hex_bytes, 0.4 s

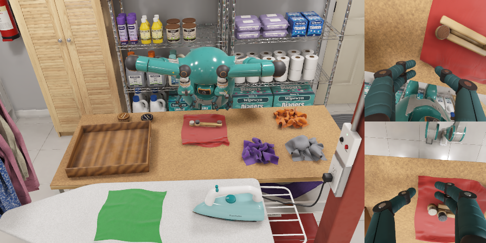R -32 1033 1594, 0 100 1, 99 0 10, 38, tips 0 -28 145, 12 27 146, -12 27 147. L 177 1032 1567, 0 100 0, -98 0 -18, 38, tips 0 28 146, 12 -27 147, -12 -27 147. Base. Camera 1102, -3 58 81, 100 5 0

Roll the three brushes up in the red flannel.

83584585F8057EFA24B238008008008008008008008008007EA7B685D7FE8029FCB1E800800800800800800800800800800800800
